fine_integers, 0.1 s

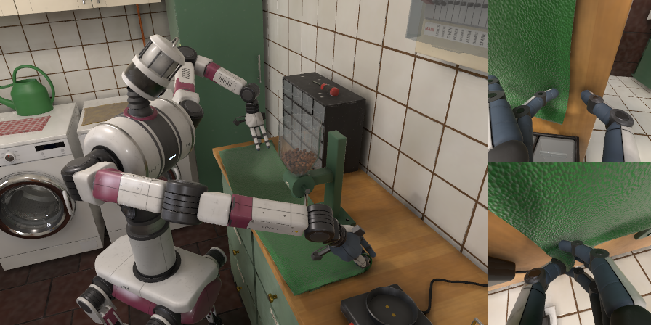R 826 12 913, 41 52 -75, -62 76 19, 0, tips 0 -4 145, 23 -7 142, 0 13 149, -23 -6 143. L 225 565 902, 10 0 -100, -69 72 -7, 35, tips 0 27 145, 23 -102 130, 0 -25 146, -23 -103 129. Camera 920 -774 1640, -43 76 -49, 88 47 -6
82588,1247,91273,-7478,23704,5316,0,0,-418,14519,2303,-651,14248,0,1328,14876,-2303,-560,14315,22541,56516,90168,-11360,28330,-606,3456,0,2688,14470,2303,-10212,12968,0,-2538,14629,-2303,-10261,12922

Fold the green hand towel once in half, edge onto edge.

82629,1271,91069,-7484,23692,5319,0,0,996,13751,2303,-639,14275,0,-200,14322,-2303,-536,14362,23242,57117,90068,-11375,28328,-575,3461,0,2704,14465,2303,-10253,12952,0,-2568,14645,-2303,-10217,12925
